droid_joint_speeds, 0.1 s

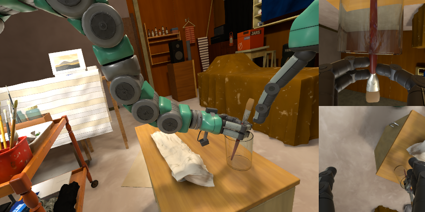R joints -18 14 14 17 -22 23 -96, 680 -195 261, 0 0 -100, -24 97 0, 126, tips 0 -75 146, 12 74 147, -12 74 147. L joints -2 21 -8 27 -16 -22 -81, 817 -8 134, 82 -47 -31, 50 87 1, 8, tips 0 14 129, 12 -11 130, -12 -10 130. Camera 417 -241 374, 43 85 -30, 85 -50 -18

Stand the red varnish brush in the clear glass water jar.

[0.00, 0.00, 0.00, 0.00, 0.00, 0.00, 0.00, 0.00, 0.000, 0.000, 0.000, 0.000, 0.000, 0.000, 0.000, 0.000, 0.000, 0.00, 0.00, 0.00, 0.00, 0.00, 0.00, 0.00, 0.93, 0.000, 0.023, 0.001, 0.000, -0.010, -0.010, 0.000, -0.010, -0.010]
